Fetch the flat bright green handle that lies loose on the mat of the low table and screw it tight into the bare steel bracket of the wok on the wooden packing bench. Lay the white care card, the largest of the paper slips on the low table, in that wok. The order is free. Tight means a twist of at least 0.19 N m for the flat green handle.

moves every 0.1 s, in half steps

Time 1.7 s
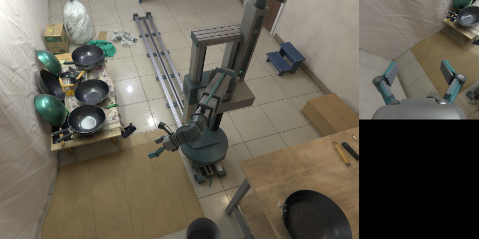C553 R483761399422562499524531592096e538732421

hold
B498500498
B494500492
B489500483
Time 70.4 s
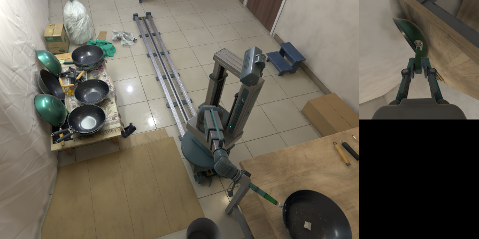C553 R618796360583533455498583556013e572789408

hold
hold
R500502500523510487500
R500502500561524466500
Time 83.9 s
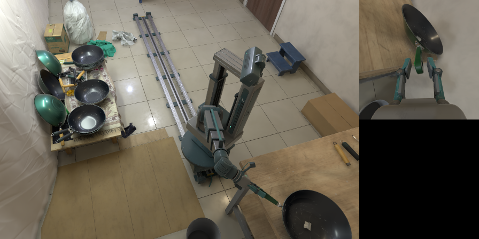C553 R619796360584532455495424436038e572789408

R500500500381454563500
R500500500381456563500
R500500500381456563500
R500500500379454563500
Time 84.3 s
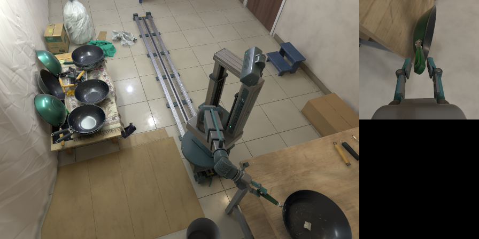C553 R619796360584532455539408507038e572789408

R500500500379454565500
R500500500379454565500
R500500500381454565500
R500500500381454563500
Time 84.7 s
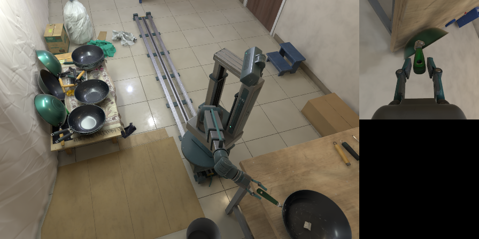C553 R619796360584532455554461574038e572789408

R500500500381454563500
R500500500379456563500
R500500500379456563500
R500500500379454563500
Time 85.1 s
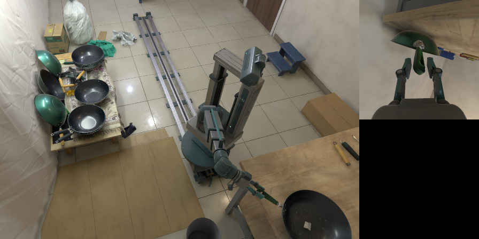C553 R619796360584532455530543585038e572789408

R500500500388456561462
R500500500423470543500
R500500500460486522500
hold
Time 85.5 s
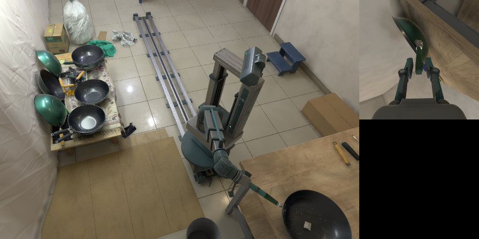C553 R619796360584532455496584554024e572789408

hold
hold
R500500500507502496500
R500500500542516478500
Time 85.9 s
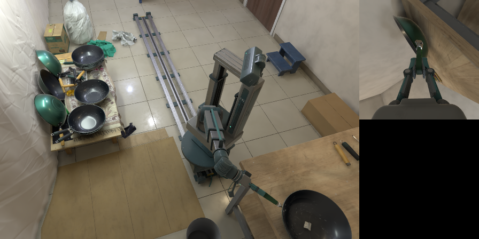C553 R619796360583532455496584554012e572789408

R500500500581530456500
R500500500608542442500
R500500500617544438500
R500500500619546437500
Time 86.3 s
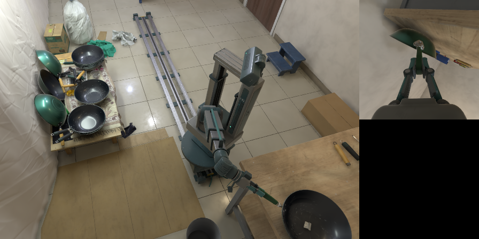C553 R619796360583532455532538587012e572789408

R500500500621546435500
R500500500621546435500
R500500500621544435500
R500500500619544437500
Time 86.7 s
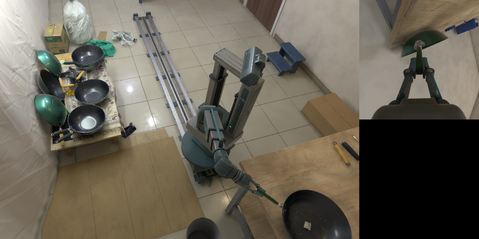C553 R619796360583532455555456571012e572789408

R500500500619544437500
R500500500621544435500
R500502500621544435500
R500502500621544435500
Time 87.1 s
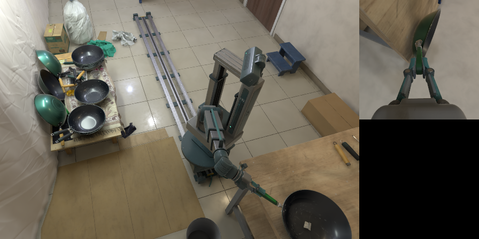C553 R619796360583532455537407503012e572789408

R500500500621544435500
R500500500621544435500
R502500499621544435500
R502500501621544435500
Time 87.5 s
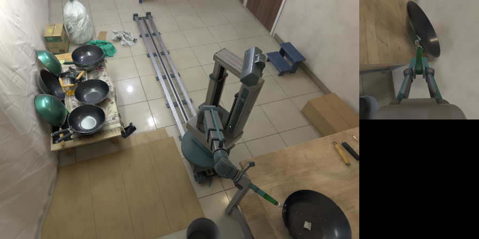C553 R618796360583532455491427432012e572789408

R502500501619544435500
R502500501619544435500
R500500500621546435500
R500500500621546435500
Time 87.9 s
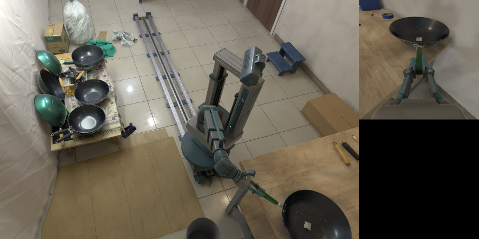C553 R619796360583532455452501412012e572789408

R500502500614542439526
R500502500577530457500
R500500500540514478500
hold
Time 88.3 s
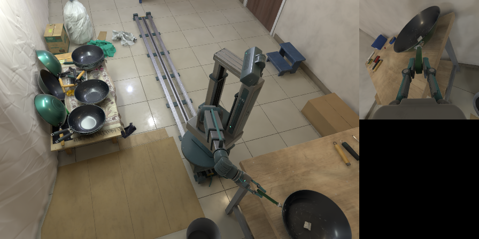C553 R619796360583532455445557439023e572789408

hold
hold
hold
hold
R500500500458484522500
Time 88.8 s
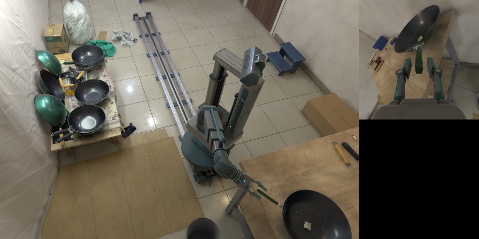C553 R619796360584532455446558439038e572789408

R500500500417468544500
R500500500388458559500
R500500500383456562500
R500502500381456563500
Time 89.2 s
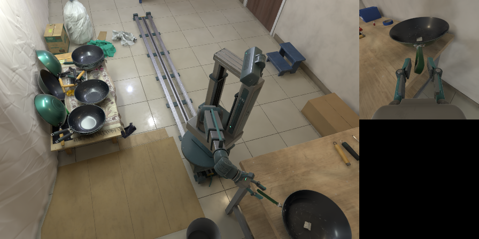C553 R619796360584532455454496411038e572789408

R500500500379454563500
R500500500379454563500
R500500500379454565500
R500500500381454565500
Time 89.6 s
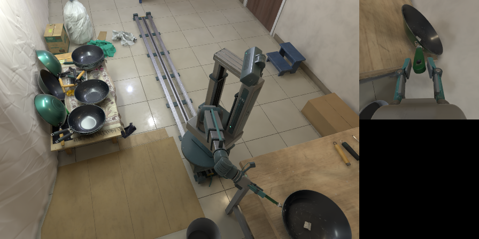C553 R619796360584532455494424436038e572789408

R500500500381454565500
R500500500381454563500
R500500500379454563500
R500500500379454563500
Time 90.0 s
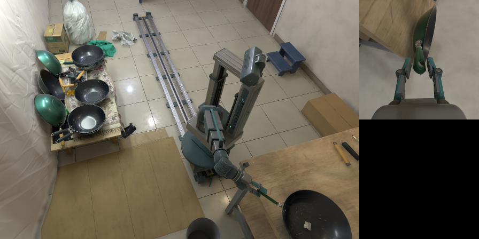C553 R619796360584532455539408508038e572789408

R500500500381454563500
R500500500381456563500
R500500500381456563500
R500500500379456565500
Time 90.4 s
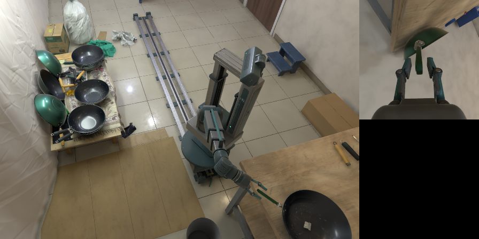C553 R619796360584532455554461574038e572789408

R500500500379454565500
R500500500379454565500
R500500500381454563500
R500500500381454563500
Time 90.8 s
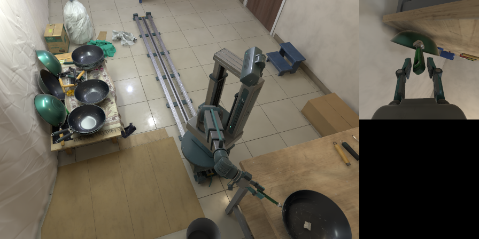C553 R619796360584532455529543585038e572789408

R500500500386458561462
R500500500421470543500
hold
hold
